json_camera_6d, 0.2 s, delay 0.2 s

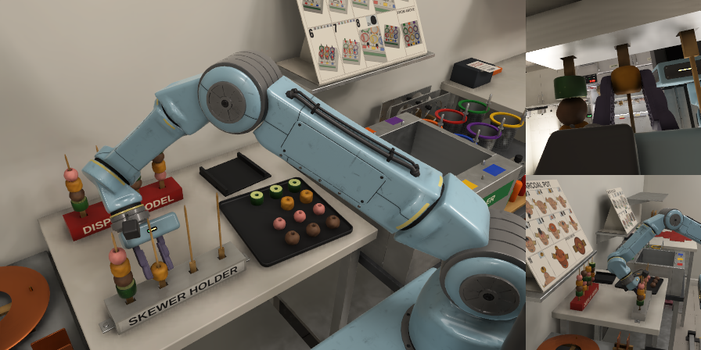R -204 175 780, 37 93 0, 82 -33 47, 28. Base. Camera 669, 0 -82 -57
{"arm": {"position": [-0.204, 0.175, 0.780], "rotation": [-0.436, 0.172, 0.883, 0.820, -0.327, 0.469], "gripper": 0.028}, "base": [0.000, 0.000, 0.000]}

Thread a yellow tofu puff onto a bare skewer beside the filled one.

{"arm": {"position": [-0.204, 0.176, 0.779], "rotation": [-0.436, 0.171, 0.883, 0.820, -0.327, 0.469], "gripper": 0.039}, "base": [0.000, 0.000, 0.000]}
